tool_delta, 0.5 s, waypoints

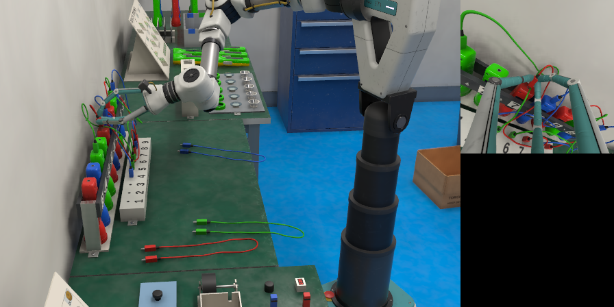R -363 658 1509, -93 36 2, -4 -16 99, 6, tips 0 -15 199, 7 2 197, -4 4 197. Base. Camera 863, 0 45 89, 100 0 0

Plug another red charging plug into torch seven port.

R492501494501492500515t500528488i486482492m510478491 B500500500
